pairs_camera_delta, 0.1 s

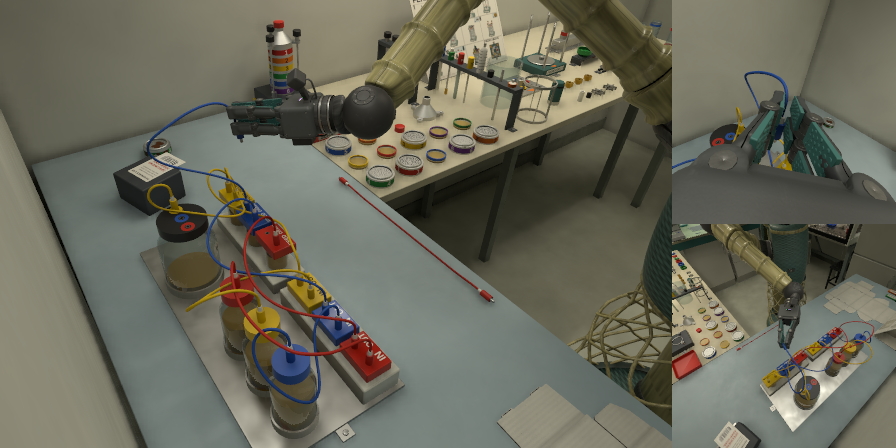R -167 -188 892, -95 -3 30, 26 -53 80, 11. Camera 737, 1 -78 -63

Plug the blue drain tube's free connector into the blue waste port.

position x=-55 y=+11 z=-24 rotation rx=+3.5 ry=-9.1 rz=-0.4 grip=-11
